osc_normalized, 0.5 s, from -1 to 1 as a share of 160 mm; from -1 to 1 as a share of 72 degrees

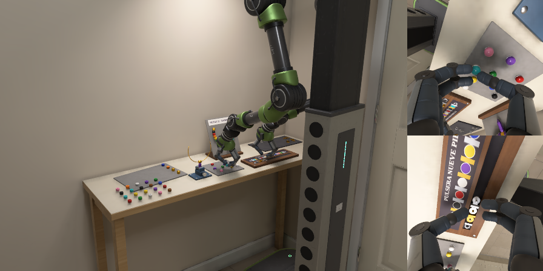R 267 -30 836, 0 -5 -100, -96 -29 1, 20, tips 0 -19 129, 12 18 130, -12 19 131. L 299 197 833, 0 -14 -99, 93 36 -5, 6, tips 0 12 129, 12 -12 130, -12 -10 130. Base. Camera -921 1343 1487, 74 -61 -29, -63 -77 -1

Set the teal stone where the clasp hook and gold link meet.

[0.000, 0.000, 0.000, 0.000, 0.000, 0.000, 0.68, 0.000, 0.000, 0.000, 0.000, 0.000, 0.000, 0.000, 0.000, 0.000, 0.000, -0.001, 0.016, 0.000, 0.000, 0.000, 0.96, 0.000, 0.000, 0.000, 0.000, 0.007, -0.003, 0.000, 0.000, 0.000, 0.000, 0.000, 0.000]
